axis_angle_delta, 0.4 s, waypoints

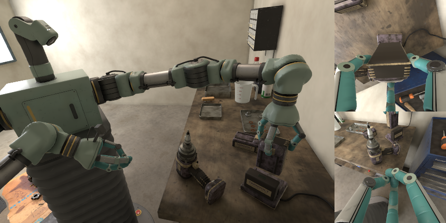R 350 150 213, 27 76 -59, 65 -60 -47, 2, tips 0 -1 144, 11 -10 144, 9 6 138. L 552 584 198, 1 -6 -100, 74 67 -3, 78, tips 0 47 146, 40 -30 146, -39 -20 147. Camera 803 83 596, -79 40 -45, 50 86 -11

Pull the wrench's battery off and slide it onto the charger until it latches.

right position: 0.0 0.0 0.0; gripper: 0.0; thumb: 0.0 -0.2 0.0; index: -0.7 0.6 0.0; middle: -1.3 0.0 0.7
left position: 0.1 -0.2 -4.1; rotation: -0.67 -0.34 -0.66 1.5; gripper: 6.4; thumb: 0.0 -2.8 -0.7; index: -3.6 2.2 -1.2; middle: 3.5 1.9 -1.4
